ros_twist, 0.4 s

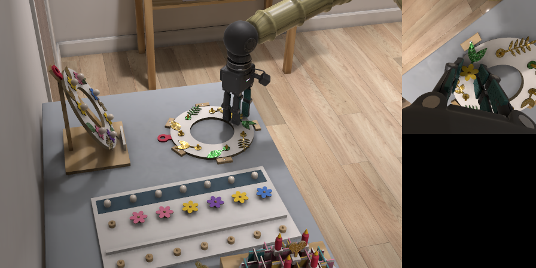R 647 -440 30, 0 -1 -100, 51 86 0, 35. Camera 617 842 961, 8 -78 -62, -99 -11 1

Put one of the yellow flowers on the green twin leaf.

twist: {linear: {x: 0.000, y: 0.001, z: -0.003}, angular: {x: -0.02, y: 0.00, z: -0.02}}
gripper: {position: 0.045}
